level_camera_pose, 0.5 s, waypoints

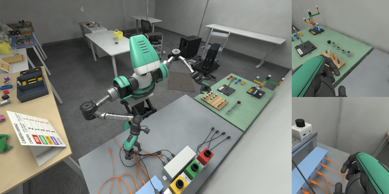R -46 749 294, 29 89 -34, -76 0 -65, 13, tips 17 27 106, 17 67 108, 6 43 74, -10 40 66, -21 40 59. L 590 756 880, 11 88 -47, -98 1 -22, 14, tips 17 -27 107, 17 -68 108, 6 -43 74, -10 -40 66, -21 -39 59. Base. Camera 1748, 2 68 74, 100 -2 0
R489687323529589466424500435013t500500500i500500500m500500500r500500500l500500500 L647689470511588453402501478014t500500500i500500500m500500500r500500500l500500500 B500500500

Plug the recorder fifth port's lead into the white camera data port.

R489687324529589465424500435013 L648689471511588453402500478013 B471584501
